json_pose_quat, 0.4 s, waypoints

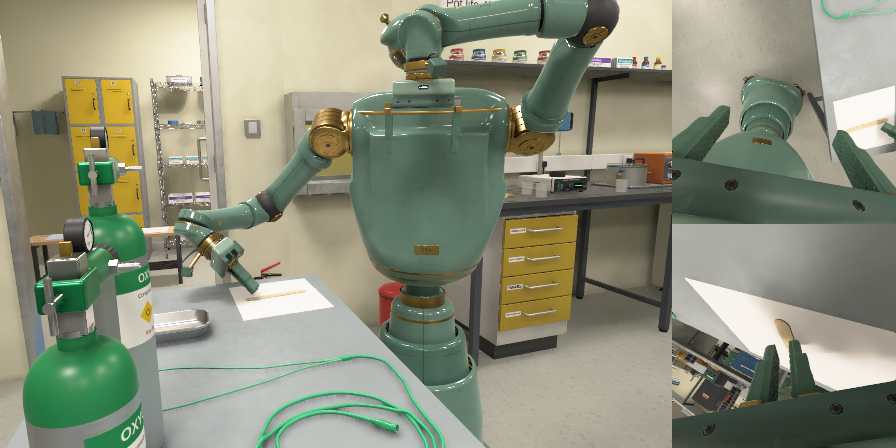R 256 -407 827, 13 73 -67, -71 -40 -57, 12. L 348 -23 1148, 0 0 -100, 0 -100 0, 110. Base. Camera 1227 -61 1159, -97 -14 -18, -14 99 -2
{"right": {"position": [0.256, -0.407, 0.827], "rotation": [0.392, -0.831, 0.382, 0.101], "gripper": 0.012}, "left": {"position": [0.348, -0.023, 1.148], "rotation": [0.000, -1.000, 0.000, 0.000], "gripper": 0.110}, "base": [0.000, 0.000, 0.000]}

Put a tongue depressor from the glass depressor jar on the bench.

{"right": {"position": [0.252, -0.409, 0.838], "gripper": 0.015}}
